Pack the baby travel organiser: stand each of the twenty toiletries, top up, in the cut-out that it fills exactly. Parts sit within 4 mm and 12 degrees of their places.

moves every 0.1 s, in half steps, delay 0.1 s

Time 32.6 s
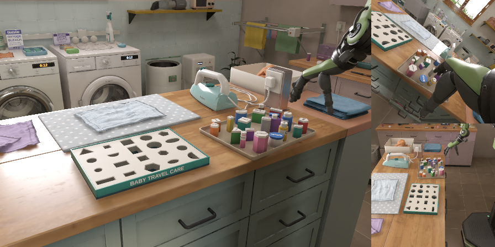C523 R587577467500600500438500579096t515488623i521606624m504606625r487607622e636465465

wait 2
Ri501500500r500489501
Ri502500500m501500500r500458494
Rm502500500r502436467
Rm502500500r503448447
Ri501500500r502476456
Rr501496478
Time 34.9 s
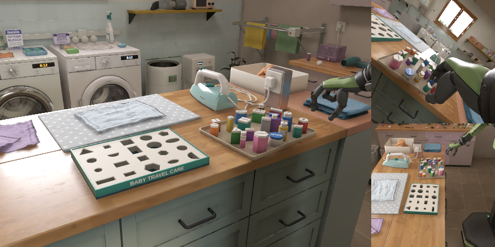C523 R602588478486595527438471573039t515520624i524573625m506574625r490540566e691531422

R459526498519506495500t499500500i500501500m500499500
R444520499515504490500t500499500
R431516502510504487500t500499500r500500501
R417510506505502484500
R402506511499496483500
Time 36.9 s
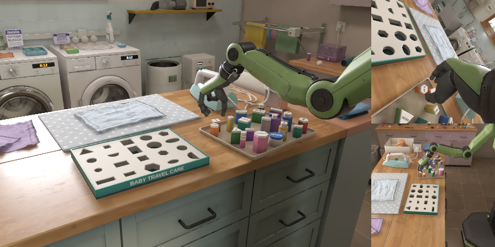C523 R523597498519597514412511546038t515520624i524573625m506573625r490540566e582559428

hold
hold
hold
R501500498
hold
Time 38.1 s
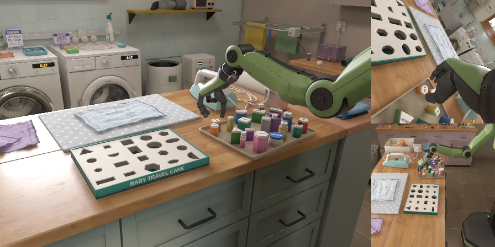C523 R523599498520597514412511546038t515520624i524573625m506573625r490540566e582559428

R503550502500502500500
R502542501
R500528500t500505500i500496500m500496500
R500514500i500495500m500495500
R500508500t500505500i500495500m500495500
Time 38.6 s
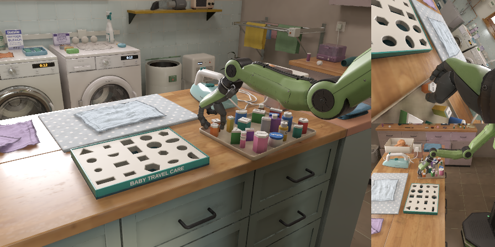C523 R523609498520597514412512547034t515522624i524572625m506571625r490540566e583560428

Rt500505500i500495500m500495500
R500502500t500504500i500495500m500495500
Rt500504500i500495500m500495500
Rt500499500i500495500m500497500
Rt500504499i500499499m500499499r500500499
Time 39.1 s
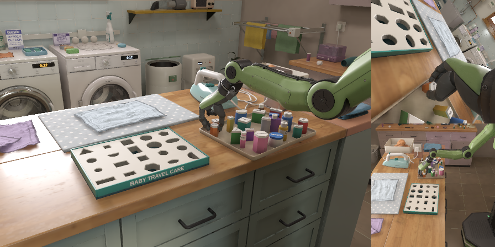C523 R523609499520597514412511547023t515527625i524565626m506565626r490540566e584560428

Rt501509498i500498499m500497498r500500497
R500498500t501514497i499497499m500496498
R500488500r500500497
R500474500i499494498m500494498r500500497
R500450500i499493498
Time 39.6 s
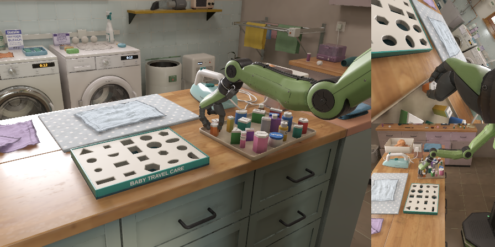C523 R523607499520597514412511547021t515529624i524565626m506565625r490540563e584560428

R504432500r500500497
R528428512498510499500r500501497
R558440524498522499500
R583462532498532499500r500501497
R594484534497536498500
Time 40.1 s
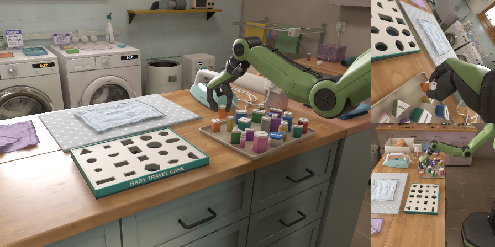C523 R531592502521597511418512555021t515529624i524565625m506565625r490541559e586560430

R589496531498534499500
R578498526500530500500r500501499
R560500518501522498500
R539500512501514498500
R520500505
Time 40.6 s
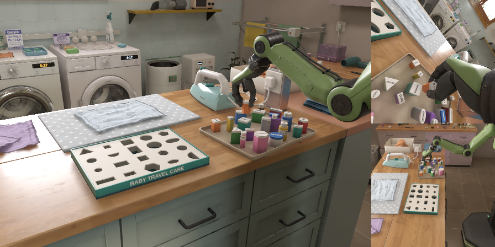C523 R551591508523597504435512575021t515529624i524565625m506565625r490542556e598563434

hold
hold
R500500500
hold
B499500506
B499500518
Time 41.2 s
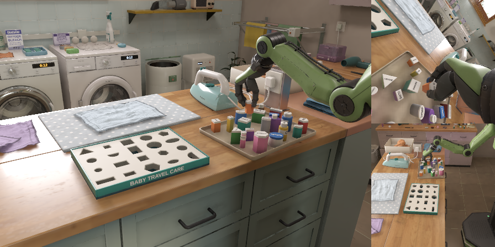C523 R552591508524597504436513575021t515529624i524565625m506565625r490542556e600563434

B498500532
R497500498 B497500544
R496500499 B495500555
B494500564
R498498499 B494500571
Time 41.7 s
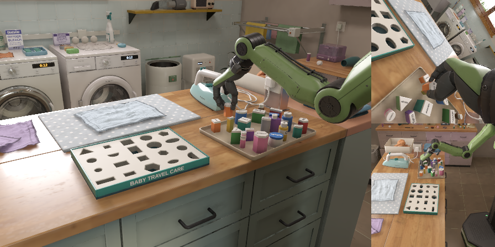C523 R527591496523597508424513564021t515529624i524565625m506565625r490542556e586563432

B494500576
R499500499 B494500579
B494500579
B494500578
B494500574
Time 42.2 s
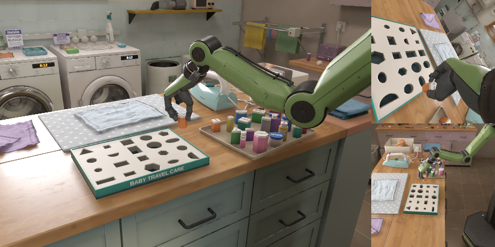C523 R493591471520597513410513542021t515529624i524565625m506565625r490542556e569563425

B494500568
B495500560
B496500550
B497500538
R501500502 B497500525
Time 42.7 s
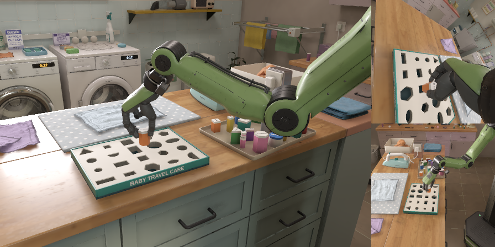C523 R470591443517597518403513521021t515529624i524565625m506565625r490542556e553563413

B499500512
R503500501500502500500
hold
hold
R499500498500500500500
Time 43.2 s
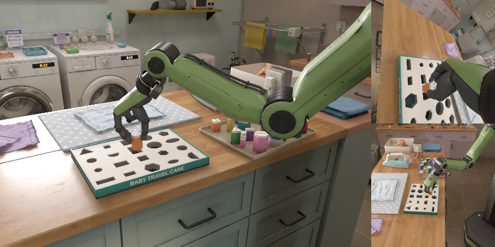C523 R467591439516597518403513519021t515529624i524565625m506565625r490542556e551563411

hold
hold
hold
R508500510500504500500
R516500522500510500500
R529500539500518500500
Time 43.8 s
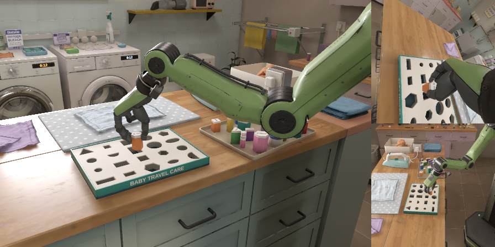C523 R468591439517597518403513520021t515529624i524565625m506564625r490542556e551563411

R540500554501526502500
R551504567501532502500
R556512569503534501500
R547532555501528502500
R530552536501518502500
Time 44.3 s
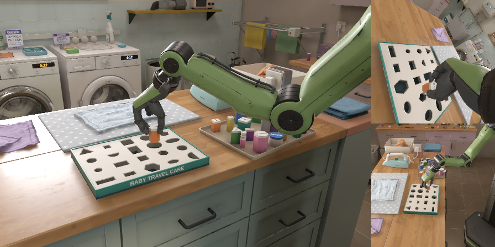C523 R479593453519597514410512543021t515529624i524565625m506564625r490542556e559565420

R515550518501508502500
R505534507
R500518500500500500500
R500510500
hold
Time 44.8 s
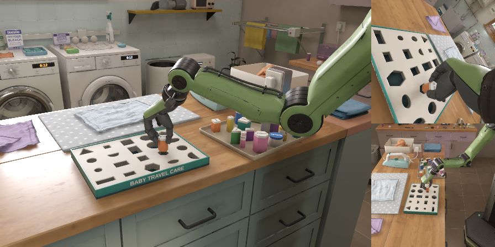C523 R483603458519597512414511550021t515529624i524565625m506564625r490542556e565567422

hold
hold
R501500497
hold
R501504496501500502500
R501508497
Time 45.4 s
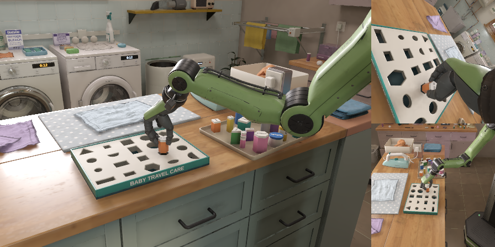C523 R483604458519597512414510550021t515529624i524565625m506564625r490542556e565567422

R501512497500500500500
R500512500
R500510500
R500510500500498500500
R499510498
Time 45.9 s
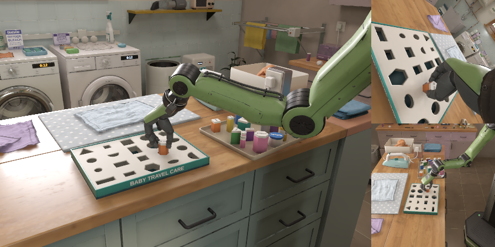C523 R483606458519597512414510549021t515529624i524565625m506564625r490542556e565567421

R499510498
R500510500
R500512500
R500508500
hold
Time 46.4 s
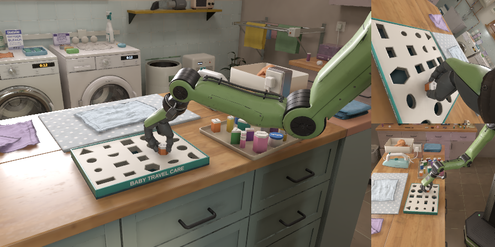C523 R483609457518598512413510549021t515529624i523564625m506564625r490542556e566568421

hold
Rt500506498i500497499m500497499
R500500500t500501500i500500501m500499500
R500498500t500499500i500502500m500502500
R500496500t500498500i500503500m500503500
R500490500t500497500i500504500m500504500
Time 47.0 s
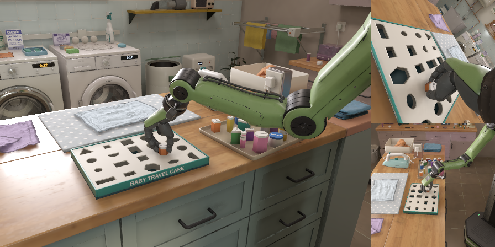C523 R483609457518598512413510549023t515527625i524565626m506565626r490542556e566568421

R500478500t500496500i500504500m500504500r500499502
R500458500502500499500r500499505
R504440501503504501500t500497500i500503500m500503500r500498506
R520440503499514504500t500497500i500503500m500503500r500499506
R540452505498526507500r500499505
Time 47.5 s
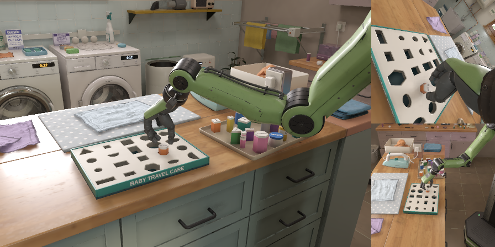C523 R483601458518597513414510550032t515523625i524570626m506570625r490541561e565567422

R551470507498532511500
R555486506496532514500
R556496503496532514500
R553500500496532514500
R548500498496528514500
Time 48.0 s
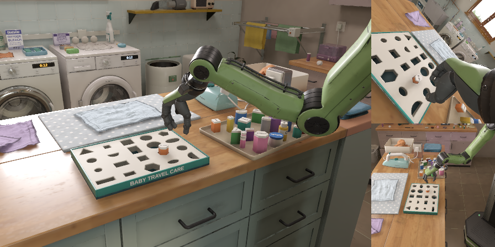C523 R496594459511599507429503571037t515521625i524573626m506573626r490540566e577569427

R544500497496524514500
R531500498497518510500
R521500499498512505500
R508500497499506503500
R502500499
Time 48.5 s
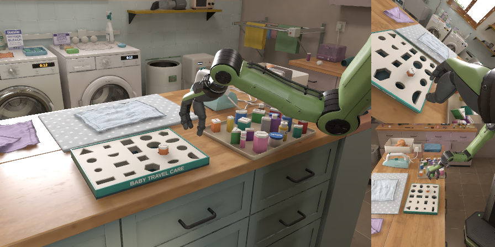C523 R505594458501600503445498583037t515521625i524573626m506573626r490540566e589569430

hold
hold
B500500497
B500500487
B500500472
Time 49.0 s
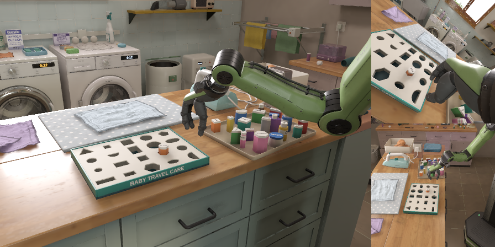C523 R506594458501600503445498584037t515521625i524573626m506573626r490540566e590569430

B501500457
R503500501 B501500446
R503500501 B501500437
B500500429
R502500499 B500500425
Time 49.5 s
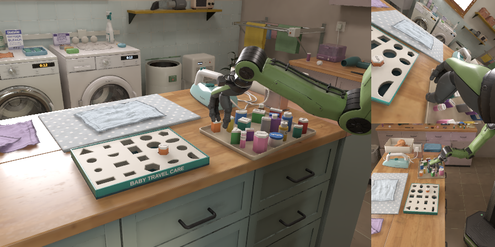C523 R528594475501600503462498592037t515521625i524573626m506573626r490540566e603569431

B501500424
B501500426
B501500431
B501500439
B501500449
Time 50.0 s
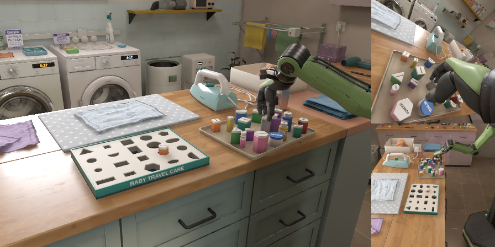C523 R566594490502600502487498599037t515521625i524573626m506573626r490540566e627569428

B500500461
B500500476
R497498500 B500500490
hold
R497500500
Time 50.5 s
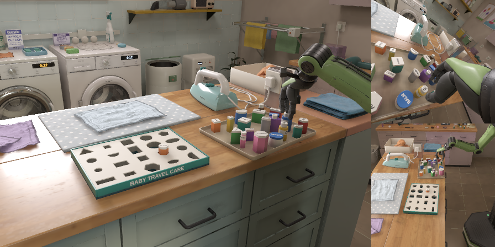C523 R581594494502600502497498600037t515521625i524573626m506573626r490540566e637569425

hold
hold
hold
R497514500500498500500
R493530502499496502500
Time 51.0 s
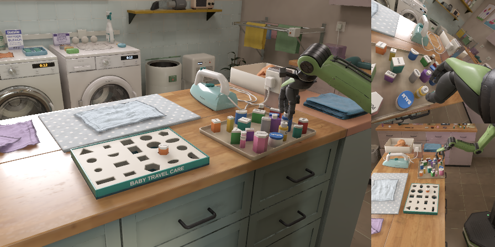C523 R581594494502600502497498600037t515521625i524573626m506573626r490540566e637569425

R496548502498498503500
R497554500498498503500
R500544500
R500528500499498502500t500506500i500495500m500495500
R500514500
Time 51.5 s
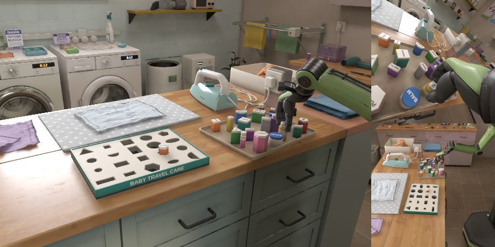C523 R580605494500600500495500600037t515521625i524573626m506573626r490540566e637571422

R500506500t500506500i500494500m500495500
R500502500t500505500i500494500m500494500
R500502500t500500499i500494500
Rt500502499i500499499m500499499
Rt501507498i499498499m500498498r500500499
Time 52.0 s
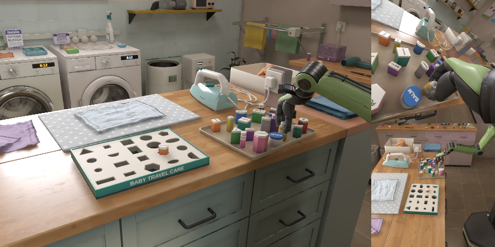C523 R580607494500600500494500600025t515525624i524565626m506566626r490540566e637571421

Rt501513497i499497498m500497498r500500497
Rt501514497i499495499m500495499
R500498500r500500497
R500486500t501511498r500500497
R500470500501502498500m500494498
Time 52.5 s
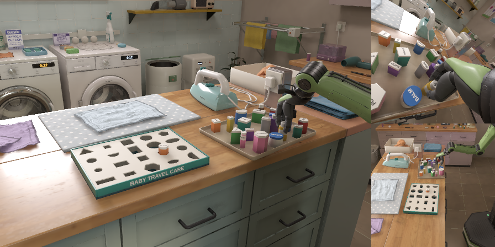C523 R580606494500600500495500600024t515528624i524566626m506567626r490540562e637571421

R498442499502502497500i499494498r500501497
R491422498504500495500
R457426496498488496500t501511497r500501497
R422446492491476495500
R399470486490468497500
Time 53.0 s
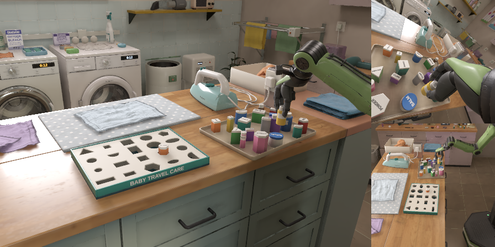C523 R575591493502600500490500599024t515528624i523566625m506566625r490541558e633570426

R391490482488464498500r500501498
R388498477490462500500
R389498473493460502500
R388500467495460503500
R388500464496462505500
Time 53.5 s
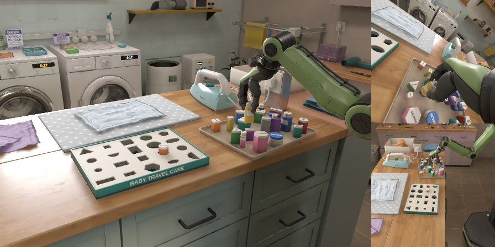C523 R546588488505600492457509590024t515528624i523566625m506566625r490542556e607569425

R388500461498462506500
R390500458501460506500
R394500453503460505500
R393500451503462505500
R396504448505462507500
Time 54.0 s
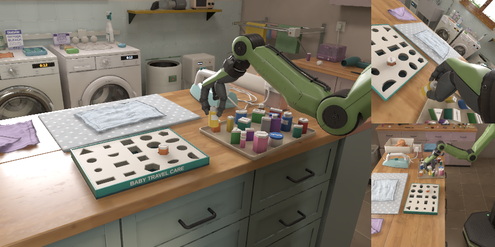C523 R518588477504600494428507569023t515528624i523566625m506566625r490542556e586565419

R400512446507464508500
R424534454506472505500
R447550468505482504500
R474550482503490502500
R491536493
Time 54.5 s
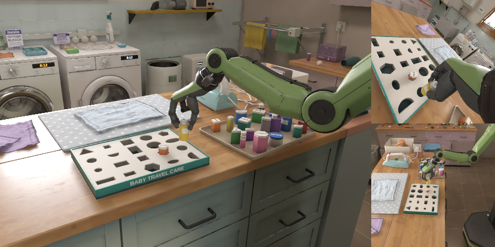C523 R497596466501600499413501549023t515528624i523566625m506566625r490542556e575561412

R500522497
R500510500
hold
hold
hold
hold
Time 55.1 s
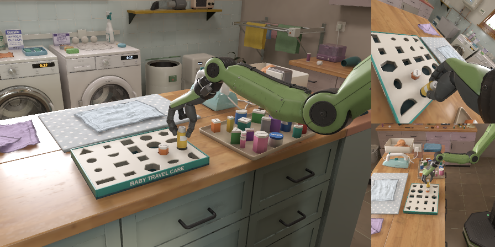C523 R497600466500600499412501548023t515528624i523566625m506566625r490542556e575562411

hold
R504502498503496500500
R504504498506494499500
R502506497
R501508498
R500510500
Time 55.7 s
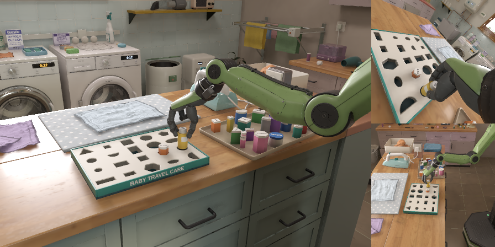C523 R497601466500600502411500546023t515528624i523566625m506566625r490542556e576563411

R500510500
R500510500
R500510500
R500510500
R500510500
